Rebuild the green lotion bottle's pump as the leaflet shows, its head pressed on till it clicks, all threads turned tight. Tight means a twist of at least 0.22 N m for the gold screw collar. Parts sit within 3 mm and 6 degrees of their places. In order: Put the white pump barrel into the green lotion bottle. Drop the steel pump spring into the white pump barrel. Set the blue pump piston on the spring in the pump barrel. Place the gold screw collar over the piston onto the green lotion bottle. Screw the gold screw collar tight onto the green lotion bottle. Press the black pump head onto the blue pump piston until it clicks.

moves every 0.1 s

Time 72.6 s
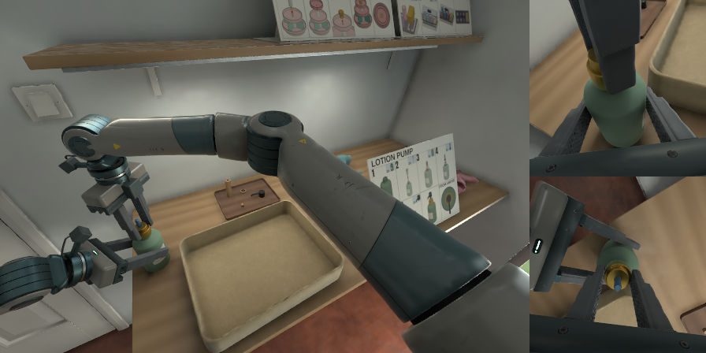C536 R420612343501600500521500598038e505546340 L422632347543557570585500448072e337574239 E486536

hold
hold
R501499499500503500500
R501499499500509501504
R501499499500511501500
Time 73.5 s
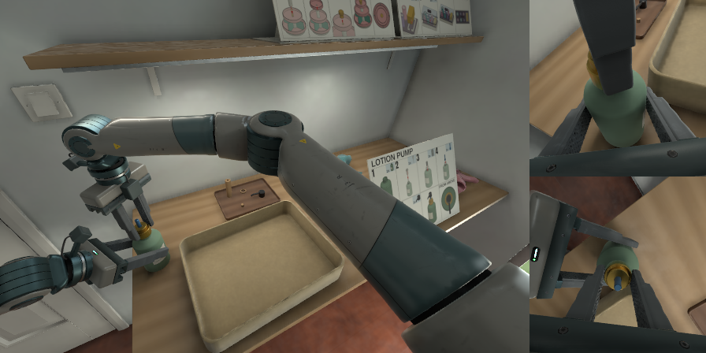C536 R420612343500600500531500595038e505546340 L422632347543557570585500448072e337574239 E486536

hold
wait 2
R501499499499509500500
R501500499500524500500
R501500499500539500500
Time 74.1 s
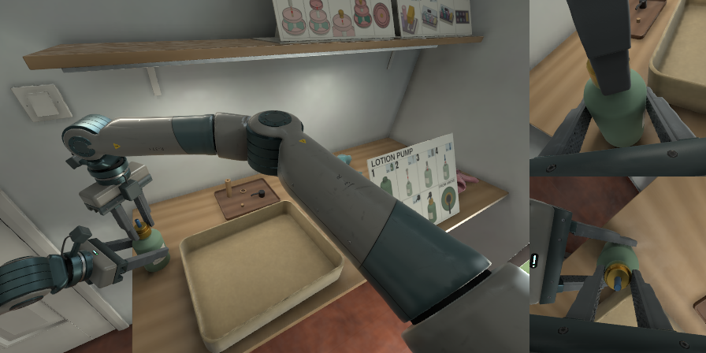C536 R420612343501600500543500590038e505546340 L422632347543557570585500448072e337574239 E486536

R501501499500548500500
R501501499500552501500
R501501499500553501500
R501501499500553500500
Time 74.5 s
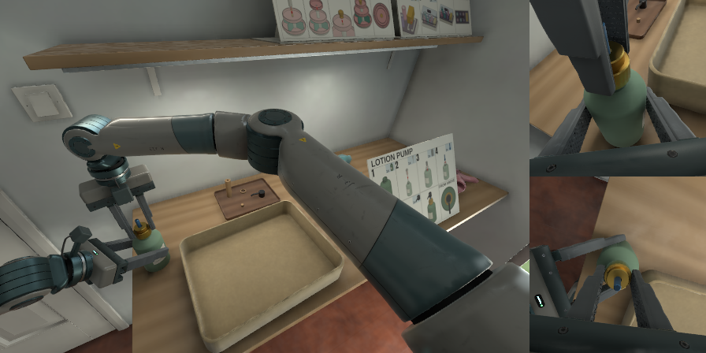C536 R420612343500600500584500555038e505545340 L422632347543557570585500448072e337574240 E486536

R501500499500554500500
R501500499500554500500
R501500499500554500500
R501500499500554500500
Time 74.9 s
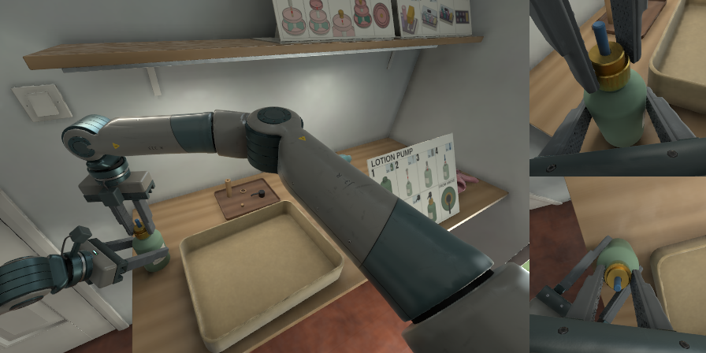C536 R420612343501600500600499500038e505544340 L422632347543557570585500448072e337574240 E486536

R501500499500553500500
R501500499500553500500
R501500499500553500500
R501500499500554500500
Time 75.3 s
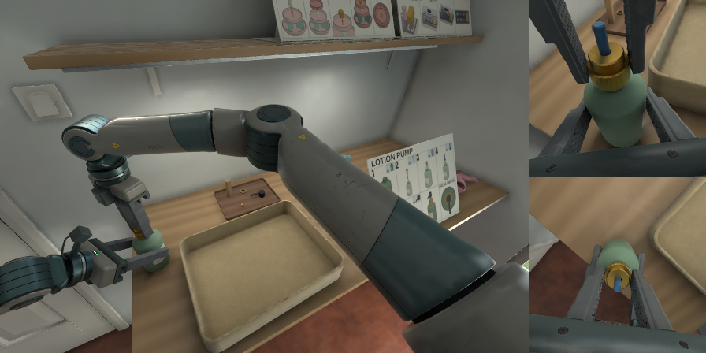C536 R420613343500600500584499446038e505543339 L422632347543557570585500448072e337574240 E486536

R501500499500554500500
R501500499500554500500
R501500499500554500500
R502500499500554500500
